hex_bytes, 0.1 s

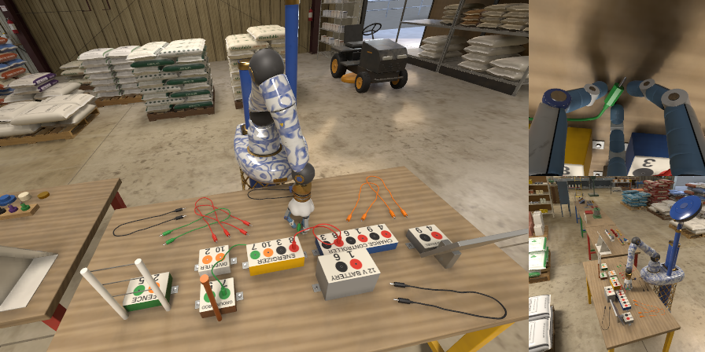R 96 699 611, -1 100 0, 97 1 -24, 28, tips 0 -21 147, 19 11 146, -19 11 146. Base. Camera 714, -3 60 80, 100 6 0

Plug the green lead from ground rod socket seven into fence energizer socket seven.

800800800800800800FAD8008008007EA7F38018087F4800800800800
